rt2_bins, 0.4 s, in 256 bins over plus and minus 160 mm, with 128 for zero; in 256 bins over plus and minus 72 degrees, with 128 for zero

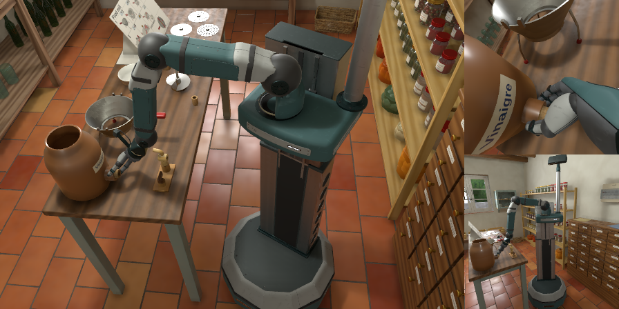R 365 -513 65, 80 -32 -52, -61 -41 -68, 44, tips 18 18 125, 22 77 126, 4 76 126. Base. Camera 829 413 1186, -52 -41 -75, -57 82 -5

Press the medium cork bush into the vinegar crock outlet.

0 128 128 128 128 128 128 178 128 128 128 128 128 128 128 128 128 128 128 128
